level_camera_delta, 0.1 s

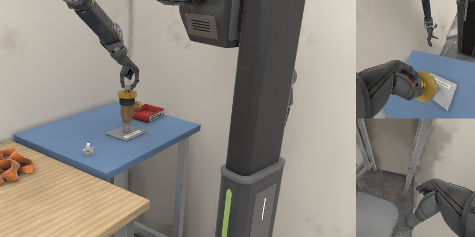R 289 767 1393, -21 93 -30, -57 13 81, 81, tips 13 -10 103, 18 89 104, 3 90 105, -11 90 102, -24 88 86. L -171 388 1407, -17 98 -10, -85 -20 -48, 17, tips 12 -25 104, 20 -55 105, 5 -55 105, -8 -35 48, -18 -34 44. Base. Camera 1402, 2 34 94, 100 -6 0

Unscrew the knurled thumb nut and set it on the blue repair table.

R499500500500500500500 L502500500502436499485t502484495i499507498m499507497r500500500l500500500 B500500500
